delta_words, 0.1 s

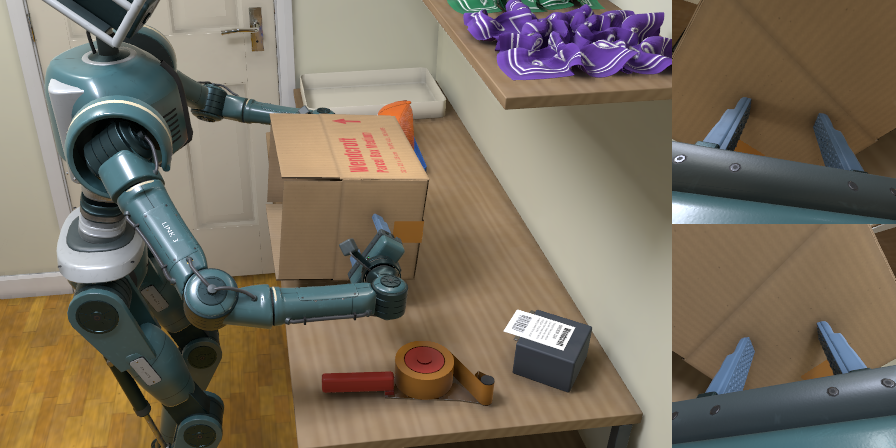R 47 821 1283, -15 3 99, 55 -83 11, 70. L -11 826 1630, 16 -2 -99, -58 81 -12, 70. Base. Camera 1828, -1 53 85, 100 1 0

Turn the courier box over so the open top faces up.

R left 1 down 7 away 20 tipnear 2 cw 1 tipleft 26 close 1 L right 3 down 12 away 7 tipnear 3 cw 2 tipleft 26 close 1 B500500500
